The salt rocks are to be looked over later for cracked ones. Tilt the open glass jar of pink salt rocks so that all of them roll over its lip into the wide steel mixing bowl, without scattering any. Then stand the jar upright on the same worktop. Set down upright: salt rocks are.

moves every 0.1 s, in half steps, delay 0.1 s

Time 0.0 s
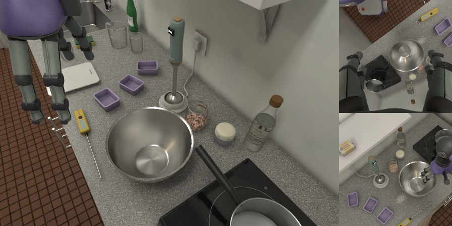C548 R459556316500600500499500600126t518426647i518574647m482574647r482426647e404499255

hold
R502502502500502500500t500506500i500494500m500494500r500506500
R507508507500508498500t500512500i500489500m500489500r500511500
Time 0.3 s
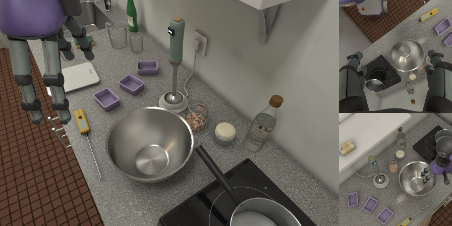C548 R459556316500600500499500600126t518426647i518574647m482574647r482426647e404499255

R518516514502516498500t500511500i500489500m500489500r500511500
R528526521504524498500i500497500m500497500r500503500
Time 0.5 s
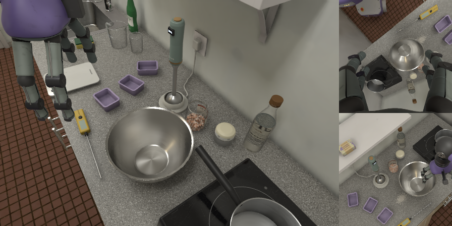C548 R460557318501600500503500600115t518435647i518565647m482565647r482435647e404499255

R541538531506536497500t500504501i500490502m500490502r500510502
R552548540507546495500t500496500i500498500m500498500r500502500
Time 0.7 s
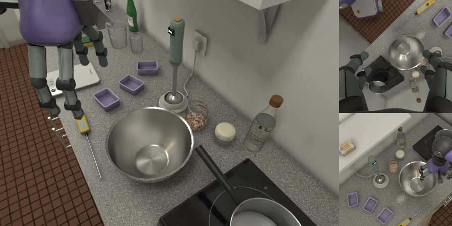C548 R464560320502600502514498599109t518438647i518563647m482563647r482437647e406500258

R559554547509554495500t500500499i500497499m500497499r500503499
R566560550513560493500t500501499i500503499m500503499r500497499
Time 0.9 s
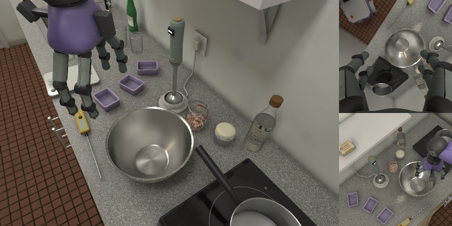C548 R470566326504600504533495594105t518437647i518558648m482558648r482441648e409503262

R570560553515564494500t500513501i500485501m500485501r500515501
R570560555515564496500t500502500i500500499m500500499r500500499
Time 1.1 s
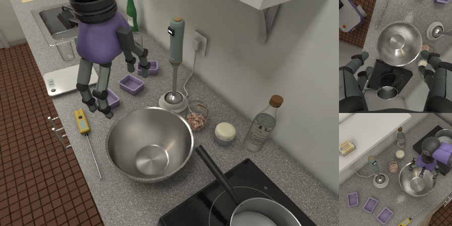C548 R478573331507599508554490583105t518439647i518560647m482560647r482440647e413506267

R570560555516566498500t500507501i500489501m500489501r500511501
R568558552518568498500t500495499i500507499m500507499r500493499
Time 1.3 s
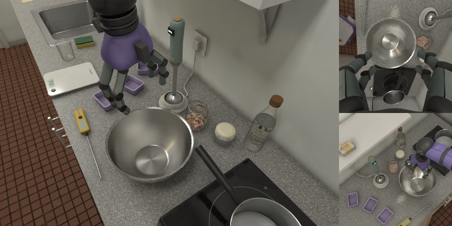C548 R486580338511599511573485566093t518444647i518553648m482553648r482447648e417512273

R566556550520566498500i500506499m500506499r500494499
R565556550520566500500
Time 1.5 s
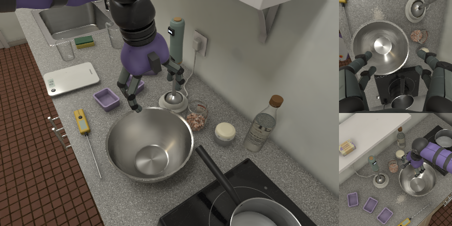C548 R494586344514598514588481543095t518443647i518554648m482554648r482446648e422517279

R561554548522566503500
R557552545524566503500
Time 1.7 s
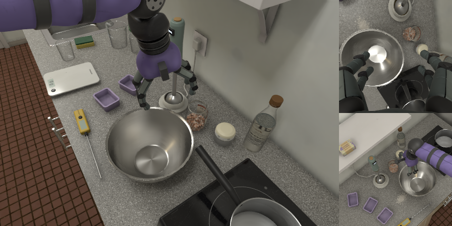C548 R501593349517597518596480518102t518440647i518559647m482559647r482441647e426524284

R554548541524566505500
R550546538526566505500
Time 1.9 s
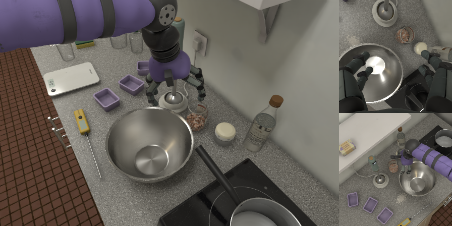C548 R507598355521596521598481491103t518440647i518559647m482559647r482441647e430531288

R544542535526562505500
R535538530525558507500
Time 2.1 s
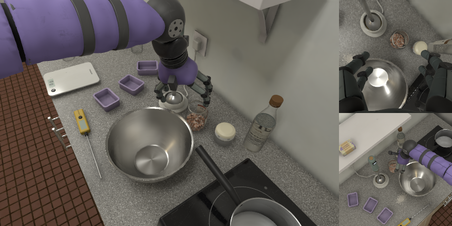C548 R513604359524594525593485466103t518440647i518559646m482559646r482441646e433537291

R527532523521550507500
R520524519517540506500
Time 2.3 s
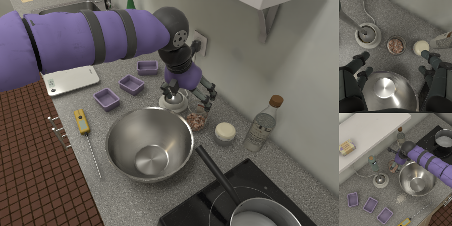C548 R517608362527592527583492445103t518440647i518559646m482559646r482441646e435542293

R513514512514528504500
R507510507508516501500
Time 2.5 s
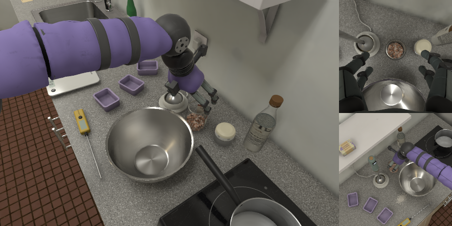C548 R519610364528591529575498434103t518440647i518559646m482559646r482441646e436545294

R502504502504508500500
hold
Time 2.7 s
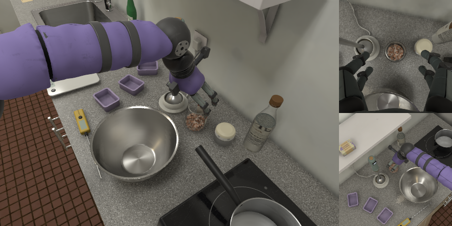C548 R519611365530591530572499430103t518440647i518559646m482559646r482441646e436546294

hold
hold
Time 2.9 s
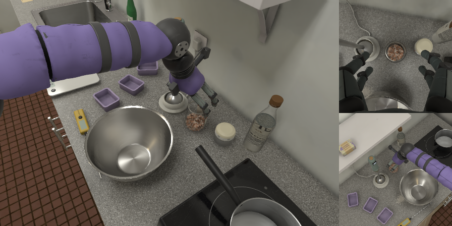C548 R519611365530591530571500430103t518440647i518559646m482559646r482441646e436546294

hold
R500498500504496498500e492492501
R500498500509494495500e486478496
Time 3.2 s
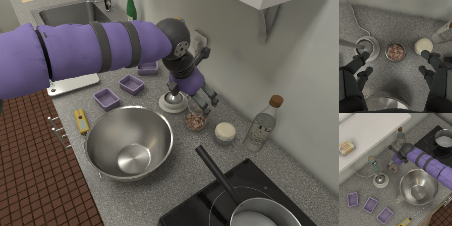C548 R519611365530591530571500430103t518440647i518559646m482559646r482441646e436546294

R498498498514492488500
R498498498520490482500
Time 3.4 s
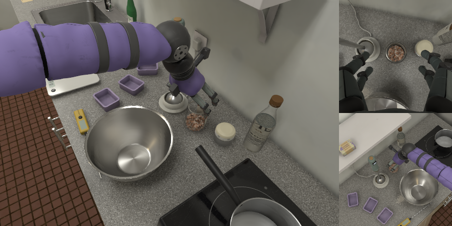C548 R519611365531589534573501432103t518440647i518559646m482559646r482441646e434544294

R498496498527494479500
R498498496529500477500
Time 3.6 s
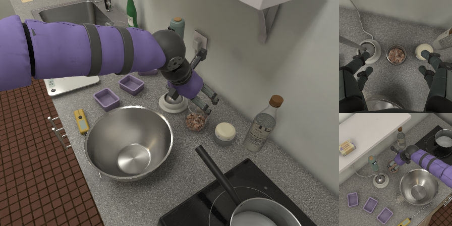C548 R519611365535584542576501435103t518440647i518559646m482559646r482441646e432538292

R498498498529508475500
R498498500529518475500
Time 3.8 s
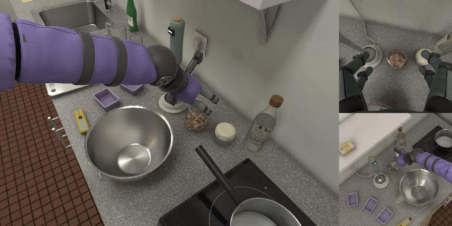C548 R519610365542576551576502435103t518440647i518559646m482559646r482441646e432531287

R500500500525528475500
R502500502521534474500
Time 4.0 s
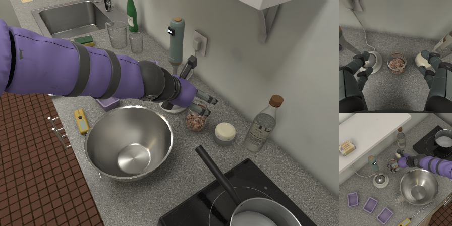C548 R519610365552565556572503430103t518440647i518559646m482559646r482441646e434528281

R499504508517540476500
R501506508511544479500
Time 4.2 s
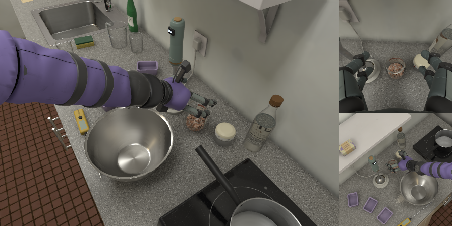C548 R520610365564555553562502422103t518440647i518559646m482559646r482441646e436528280

R501506510506544485500
R503504510503544490500
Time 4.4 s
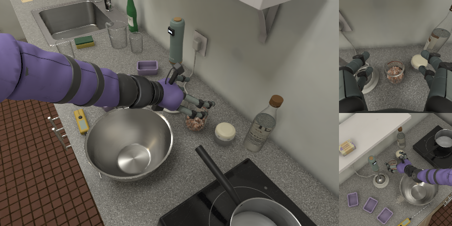C548 R520611366576548544549502413103t518440647i518559646m482559646r482441646e432530286

R505506509498544496500
R503510510498542502500
